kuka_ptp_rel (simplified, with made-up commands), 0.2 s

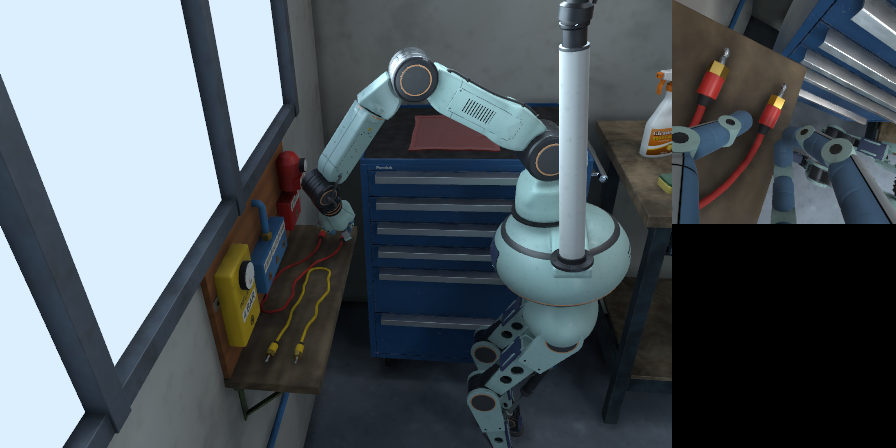R joints -17 44 94 142 -56 45, 479 30 865, -6 -53 -85, -100 1 7, 21, tips 0 -41 147, 7 3 148, -7 3 148. Torso joints 286. Camera 75 1335 1753, 27 -80 -53, -96 -27 -7

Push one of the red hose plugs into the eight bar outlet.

PTP_REL {A1 0.54, A2 1.27, A3 0.05, A4 -1.21, A5 0.88, A6 0.57}
GRIP(3.3)
SET_thumb({thumb_x 0.0, thumb_y 5.0, thumb_z 0.1})
